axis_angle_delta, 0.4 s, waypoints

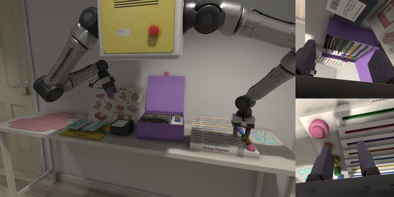R 249 -448 897, 7 0 -100, 1 100 0, 43. L 290 291 1073, 9 -38 -92, 97 24 0, 94. Base. Camera -679 -203 1253, 95 26 -20, 26 -96 0

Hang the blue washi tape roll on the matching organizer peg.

right position: 7.4 13.4 2.4; rotation: 0.18 0.09 0.98 2.1
left position: 0.0 0.0 0.0
base: 0.0 0.0 0.0
